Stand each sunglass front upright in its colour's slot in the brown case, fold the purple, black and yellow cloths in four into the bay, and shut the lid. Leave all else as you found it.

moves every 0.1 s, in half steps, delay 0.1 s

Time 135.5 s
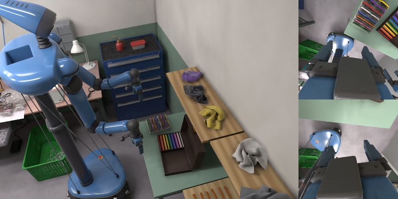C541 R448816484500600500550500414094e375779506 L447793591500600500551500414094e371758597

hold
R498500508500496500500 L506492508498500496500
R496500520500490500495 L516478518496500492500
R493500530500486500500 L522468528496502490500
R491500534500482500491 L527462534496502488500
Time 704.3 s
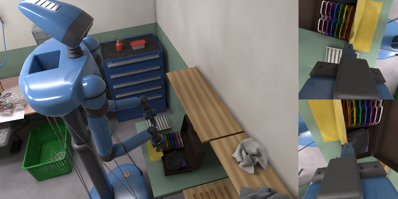C541 R489836495522596516594474524002e410769441 L477836549533586461406526476002e383769549

R492514498 L494514500502500498500
R492514498502500498500 L496512500502500498500
R492512498 L496512500
R494510500500500498500 L494510500500500498500
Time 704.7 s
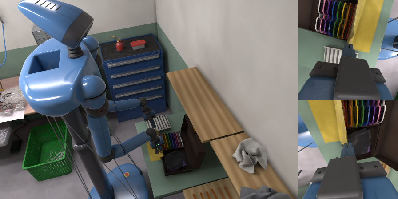C541 R487838495524596517593473523002e409769441 L476839548534586462407527477002e382769548

L496506500
hold
R500500500
hold
R500498500 L500498500
R500490500 L498490500
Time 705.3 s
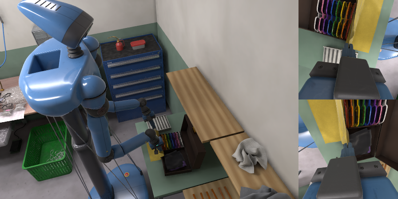C541 R487839495524596517593472523002e408768440 L476840548535586462407528477002e381769548

R498480498 L498480498
R498476498500500502500 L496476498500500502500
R498472500 L496472498
R498470500 L496470498
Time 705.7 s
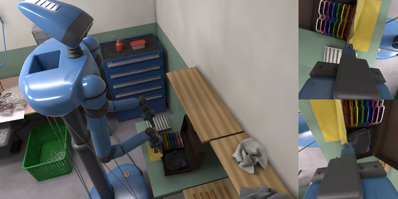C541 R487835495524596517593473523002e408768440 L475836548534586462407527477002e380768548

R498468498498500502500 L496468498
R498466498 L494466498500500502500
R498464500500500502500 L492462496
R494462498 L492462496498500502500
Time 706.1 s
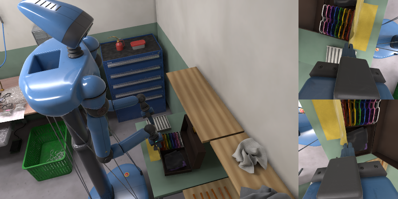C541 R486828494523596516594474523002e407768439 L474828548534586462406526477002e378768547

R494460496500500504500 L490460496
R492460498 L488458496500500502500
R490460498498500502500 L486460494
R488460496498500502500 L484460494498502502500
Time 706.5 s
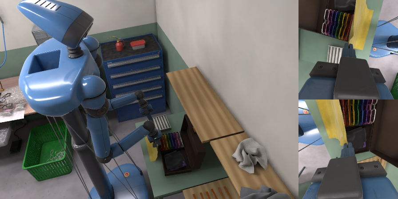C541 R484818494521596516594475524002e407768439 L471818547533586462406525476002e375768546

R484460494 L482460494498502504500
R480462494500500504500 L476464492
R476468492 L470468491500500502500
R470474493498500502500 L466474489498500502500
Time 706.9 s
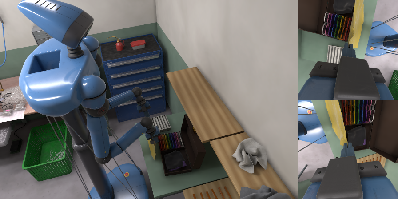C541 R480809493520597516594477524002e405768437 L466810545531587461406523477002e371767545

R464480491498500502500 L464478489498500502500
R464486491 L460486489
R464490491500500502500 L460492489500500502500
R464494491 L460496489
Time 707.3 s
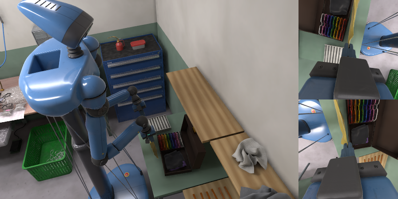C541 R472806490519597515595478524002e400766433 L457806543530587461405522476002e364765543

R466498491500500502500 L462498489
R468502491 L464500491
R468504491 L466502491
R472502492 L470502491
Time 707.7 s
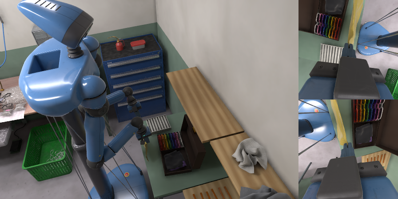C541 R465806488518597515595479524002e396764427 L449806540529587461405521476002e355761540

R476502494 L472504492
R478504494 L474504494
R480504494 L480504494
L490502496
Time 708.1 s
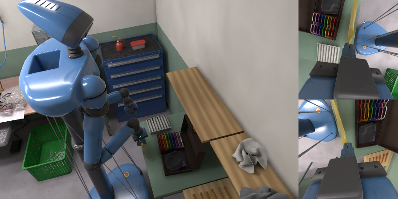C541 R460807487518597515595479524002e394763423 L444807539529587461405521476002e351759539

hold
R500500500
L500500502
hold
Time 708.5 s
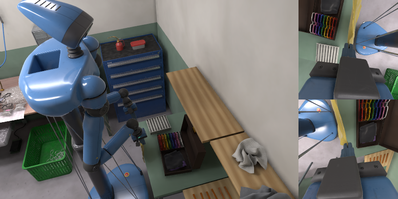C541 R459807487518597515595479524002e393762422 L443807539529587461405521476002e349758538

hold
hold
hold
hold
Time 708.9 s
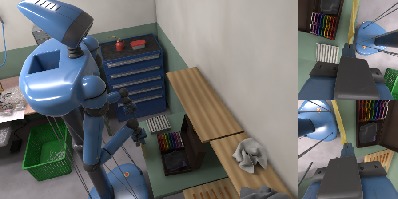C541 R459807487518597515595479524002e393762422 L443807539529587461405521476002e349758538

hold
hold
hold
hold
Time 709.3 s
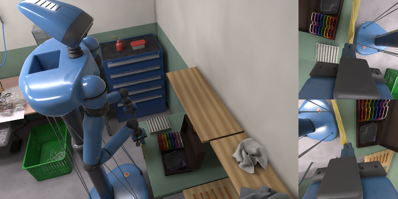C541 R459807487518597515595479524002e393762422 L443807539529587460405521476002e349758538

hold
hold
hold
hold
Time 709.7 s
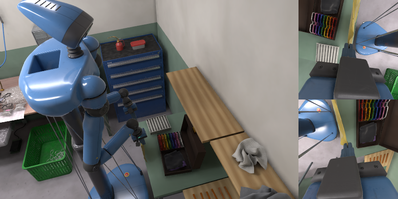C541 R459807487518597515595479524002e393762422 L443807539529587461405521476002e349758538

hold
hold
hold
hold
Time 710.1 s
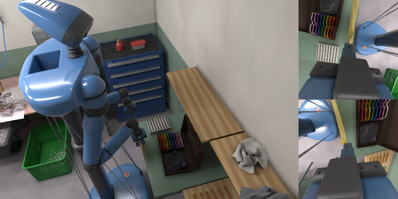C541 R459807487518597515595479524002e393762422 L443807539529587461405521476002e349758538

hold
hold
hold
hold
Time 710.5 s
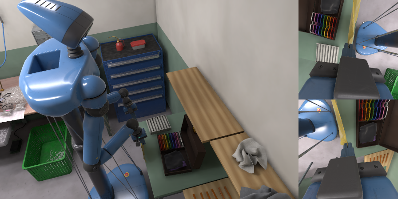C541 R459807487518597515595479524002e393762422 L443807539529587461405521476002e349758538

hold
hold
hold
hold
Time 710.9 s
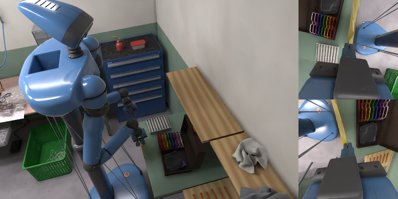C541 R459807487518597515595479524002e393762422 L443807539529587461405521476002e349758538

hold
R494500500 L496500498
R488502498 L490500496
R484502496 L486502496
R482504494 L484504496
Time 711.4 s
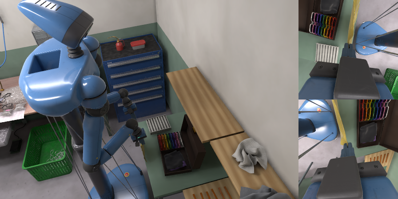C541 R458807487518597515595479524002e393762420 L442807538529587460405521476002e348757538

R482506494 L484506496
R482510494 L486510496
R484512496 L488514498
R488514498 L492514498
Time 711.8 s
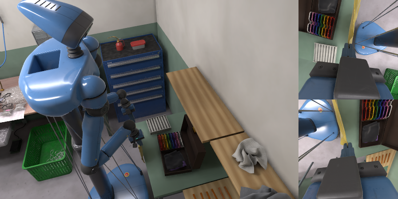C541 R454809486518597515595479524002e392760416 L439809538529587461405521476002e345755537

R494514498 L496514498
R498512500 L500512500
R506506502 L506506502
R514500504 L514500504
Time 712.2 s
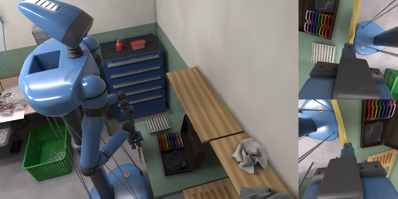C541 R452812485518597515595479524002e392759415 L438812537529587460405521476002e345755536

R520500504 L520500506
R522500506 L524500508
R524500506 L526500508
R526502506500500498500 L526502508
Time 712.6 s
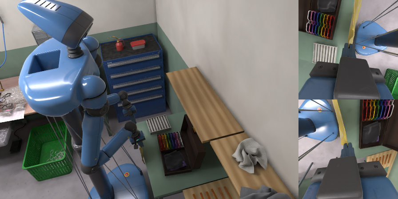C541 R457812486518597515595479524002e392761420 L442812539529587460405521476002e350758538

R528502508 L528502508500500498500
R528504508 L530504507
R528506508 L532506507
R530508507500500498500 L532510507500500498500
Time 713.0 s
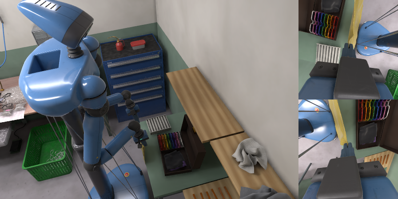C541 R462813488519597515595478524002e394763424 L448813540530587460405522476002e354760540

R530512507 L530512509
R530516505 L530514509
R528520506 L530520507
R526522506502500498500 L528524506502500498500
